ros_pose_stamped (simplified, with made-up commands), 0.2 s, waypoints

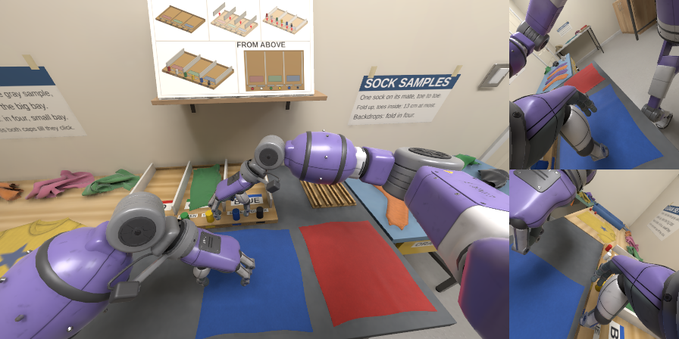R 492 -137 99, 0 0 -100, 42 91 0, 65, tips 15 7 125, 24 87 126, 6 87 126, -10 41 66. L 340 -58 93, 0 0 -100, 38 93 0, 66, tips 15 -6 124, 23 -87 125, 6 -87 126, -10 -40 66. Base. Head -28 36. Camera 173 -43 495, 71 -38 -59, -47 -88 0
right_pose: {position: {x: 0.4921, y: -0.1365, z: 0.0988}, orientation: {x: 0.217, y: 0.976, z: 0.000, w: 0.001}}
right_gripper: {position: 0.0647}
right_thumb: {thumb_x: 0.0149, thumb_y: 0.0070, thumb_z: 0.1249}
right_index: {index_x: 0.0239, index_y: 0.0867, index_z: 0.1257}
right_middle: {middle_x: 0.0060, middle_y: 0.0866, middle_z: 0.1256}
right_ring: {ring_x: -0.0101, ring_y: 0.0405, ring_z: 0.0657}
left_pose: {position: {x: 0.3396, y: -0.0583, z: 0.0929}, orientation: {x: -0.192, y: -0.981, z: 0.002, w: 0.001}}
left_gripper: {position: 0.0661}
left_thumb: {thumb_x: 0.0147, thumb_y: -0.0061, thumb_z: 0.1244}
left_index: {index_x: 0.0233, index_y: -0.0871, index_z: 0.1251}
left_middle: {middle_x: 0.0061, middle_y: -0.0873, middle_z: 0.1255}
left_ring: {ring_x: -0.0099, ring_y: -0.0401, ring_z: 0.0661}
base: {forward: 0.0000, left: 0.0000, turn_left: 0.000}
head: {pan: -0.487, tilt: 0.630}

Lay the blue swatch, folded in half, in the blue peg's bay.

right_pose: {position: {x: 0.4931, y: -0.1356, z: 0.0982}, orientation: {x: 0.217, y: 0.976, z: -0.001, w: 0.001}}
right_gripper: {position: 0.0650}
right_thumb: {thumb_x: 0.0150, thumb_y: 0.0070, thumb_z: 0.1250}
right_index: {index_x: 0.0239, index_y: 0.0861, index_z: 0.1257}
right_middle: {middle_x: 0.0059, middle_y: 0.0865, middle_z: 0.1256}
right_ring: {ring_x: -0.0100, ring_y: 0.0400, ring_z: 0.0655}
left_pose: {position: {x: 0.3406, y: -0.0572, z: 0.0924}, orientation: {x: -0.192, y: -0.981, z: 0.002, w: 0.001}}
left_gripper: {position: 0.0659}
left_thumb: {thumb_x: 0.0148, thumb_y: -0.0064, thumb_z: 0.1244}
left_index: {index_x: 0.0233, index_y: -0.0873, index_z: 0.1250}
left_middle: {middle_x: 0.0061, middle_y: -0.0875, middle_z: 0.1255}
left_ring: {ring_x: -0.0099, ring_y: -0.0400, ring_z: 0.0662}
base: {forward: -0.0365, left: -0.0243, turn_left: 0.002}
head: {pan: -0.487, tilt: 0.629}
